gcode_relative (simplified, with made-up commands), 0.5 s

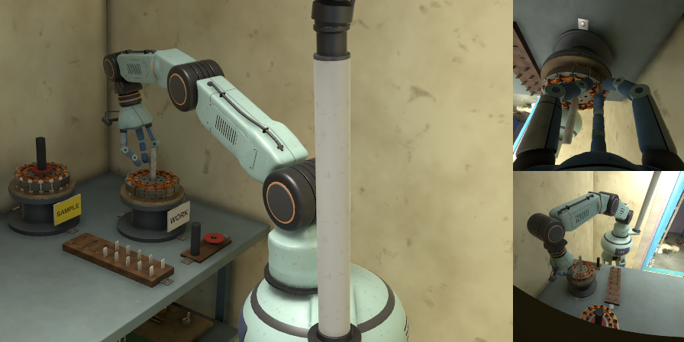R 398 -480 165, -27 9 -96, -73 -67 14, 19, tips 0 -18 147, 15 8 146, -15 9 146. Base. Camera 6 1157 806, 5 -93 -37, -99 -8 7

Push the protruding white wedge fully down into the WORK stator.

G91 G1 X-0.1 Y0.1 Z-17.4 A0.0 B0.0 C0.0 S18.9
